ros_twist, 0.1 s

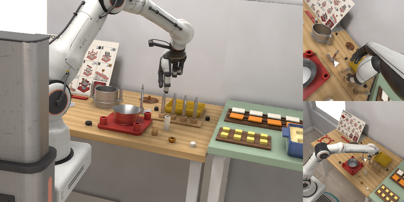R 695 -277 153, 0 0 -100, 97 26 0, 54, tips 21 29 177, 34 104 178, 9 104 178, -14 57 94, -30 56 85. Base. Camera -944 -441 596, 95 13 -30, 16 -98 8

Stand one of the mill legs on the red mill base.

twist: {linear: {x: 0.004, y: -0.003, z: -0.060}, angular: {x: 0.00, y: 0.00, z: 0.00}}
gripper: {position: 0.031}
thumb: {thumb_x: 0.000, thumb_y: 0.010, thumb_z: 0.000}
index: {index_x: 0.000, index_y: -0.023, index_z: 0.000}
middle: {middle_x: 0.000, middle_y: -0.022, middle_z: 0.001}
ring: {ring_x: 0.000, ring_y: 0.000, ring_z: 0.000}
little: {little_x: 0.000, little_y: 0.000, little_z: 0.000}
cmd_vel: {linear: {x: 0.000, y: 0.000}, angular: {z: 0.00}}
